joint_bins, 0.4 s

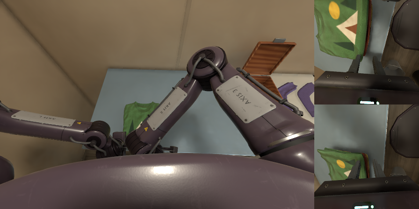R joints 84 -11 -126 114 -76 -38 133, 279 11 877, 39 -2 -92, -92 4 -39, 34. L joints 73 48 -124 134 -47 -62 65, 286 153 877, 39 -2 -92, -92 4 -39, 34. Torso joints 822. Base. Camera 122 -1 1517, 50 -2 -86, -5 -100 0

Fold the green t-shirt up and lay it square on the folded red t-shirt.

154 147 148 147 143 169 111 104 136 122 168 140 43 181 193 104 129 128 128 128
